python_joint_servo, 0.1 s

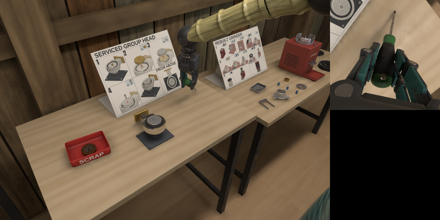R joints 117 10 34 71 -51 -58 84, 941 -103 114, 11 -11 -99, -72 -70 0, 31. Torso joints 656. Camera 77 317 704, 74 -26 -62, -34 -94 -2
arm.servo_j([2.045, 0.168, 0.594, 1.235, -0.886, -1.016, 1.459])
arm.gripper.move(0.031)
torso.move(0.656)

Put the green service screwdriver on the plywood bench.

arm.servo_j([2.003, 0.189, 0.630, 1.224, -0.839, -1.026, 1.425])
arm.gripper.move(0.028)
